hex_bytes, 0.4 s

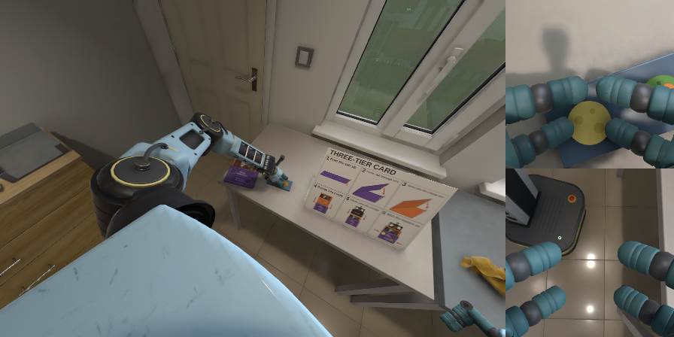R 408 512 -56, -54 78 31, 50 0 87, 34, tips 19 -25 109, 19 25 109, -19 25 110, -19 -25 110. L 126 726 512, 33 88 34, 72 0 -69, 4, tips 19 11 106, 19 -9 104, -19 -19 110, -19 19 109. Base. Head 46 52. Camera 745, 0 79 62, 100 0 0

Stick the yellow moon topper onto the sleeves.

800800800800800800B37800800800800800800800800800800800800883801714800800800F7A80080080080080081280080080080080D803800800800800800
